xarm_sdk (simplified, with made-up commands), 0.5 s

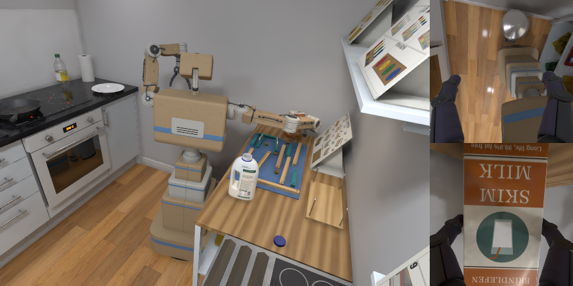R 396 -666 108, 86 39 -34, -41 91 0, 109, tips 0 -63 146, 0 62 147. L 358 197 281, 0 0 -100, 0 -100 0, 126, tips 0 75 146, 0 -74 147. Base. Camera -1334 -357 837, 86 13 -50, 19 -98 7
right.set_servo_cartesian([396.5, -665.9, 107.6, -179.9, 70.0, -155.6])
right.set_gripper_position(736)
right.move_thumb(0.0, -63.4, 145.9)
right.move_index(0.0, 62.4, 146.9)
left.set_servo_cartesian([358.5, 196.8, 280.7, 180.0, 0.1, 0.0])
left.set_gripper_position(850)
left.move_thumb(0.0, 74.6, 146.0)
left.move_index(0.0, -74.0, 146.6)
base.move(0.0, 0.0, 0.0)

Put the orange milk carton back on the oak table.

right.set_servo_cartesian([395.4, -665.7, 107.5, -179.9, 70.0, -155.7])
right.set_gripper_position(670)
right.move_thumb(0.0, -57.4, 145.9)
right.move_index(0.0, 58.4, 146.9)
left.set_servo_cartesian([358.7, 196.8, 280.5, 179.9, 0.1, 0.0])
